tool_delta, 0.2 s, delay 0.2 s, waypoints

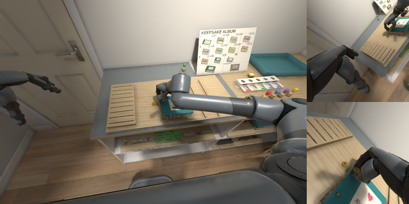R 46 499 418, 0 100 0, -42 -1 91, 14, tips 16 30 123, 25 61 125, 6 61 125, -14 43 56. L -336 265 204, -1 100 0, -21 0 -98, 96, tips 17 13 122, 29 -106 123, 6 -107 125, -18 -107 121. Base. Head -8 52. Camera 573, 0 79 62, 100 0 0

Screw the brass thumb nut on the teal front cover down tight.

R499502502499499589486t502510497i499494498m500495498r500500500 L500500501t500500500i500500500m500500500r500500500 B500500500
